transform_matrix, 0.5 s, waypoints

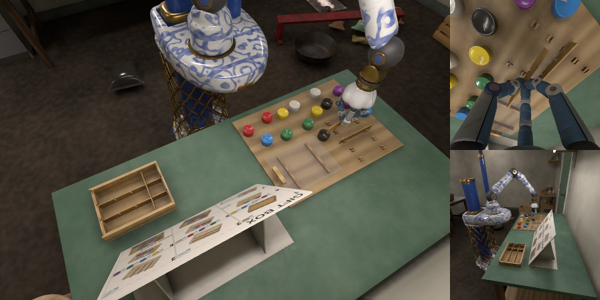R 470 268 854, 1 0 -100, 100 9 1, 0, tips 0 -8 146, 5 4 146, -5 5 145. Base. Camera 749 -318 1511, -46 25 -85, 47 88 0
matrix: -0.090 0.996 0.013 0.470 0.996 0.090 0.000 0.268 -0.001 0.013 -1.000 0.854; gripper: 0.000; thumb: 0.000 -0.008 0.146; index: 0.005 0.004 0.146; middle: -0.005 0.005 0.145
base: 0.000 0.000 0.000

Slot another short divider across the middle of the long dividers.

matrix: -0.416 0.909 0.005 0.447 0.909 0.416 -0.007 0.076 -0.008 0.002 -1.000 0.869; gripper: 0.031; thumb: 0.000 0.017 0.129; index: -0.023 -0.014 0.120; middle: 0.022 -0.012 0.121
